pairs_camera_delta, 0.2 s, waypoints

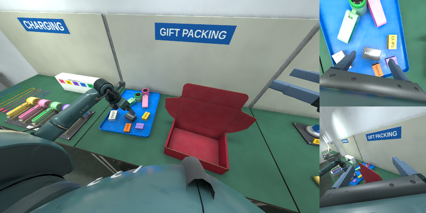R 328 -70 271, -51 -55 67, 86 -35 37, 110. L -194 18 628, 21 47 86, 82 40 -42, 94. Base. Camera 1353, 0 -71 -70

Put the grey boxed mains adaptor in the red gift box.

R: position x=+0 y=+0 z=+0 | L: position x=-1 y=+8 z=+11 grip=-4 | base forward=+0 left=+0 turn_left=+0.0
